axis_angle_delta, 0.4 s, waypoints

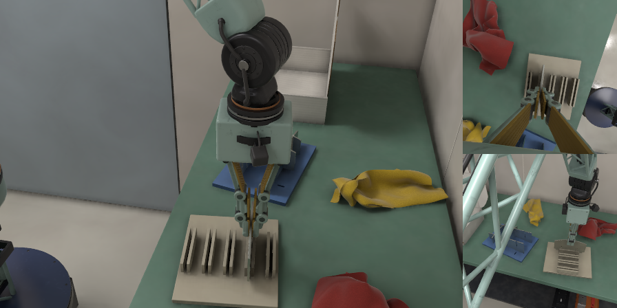R 842 -188 101, 0 0 -100, -99 -11 0, 3. Camera 937 -884 743, -15 81 -57, 98 19 1

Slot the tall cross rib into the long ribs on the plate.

position: 0.0 0.5 5.1; rotation: -0.01 -0.02 1.00 1.2; gripper: 0.0
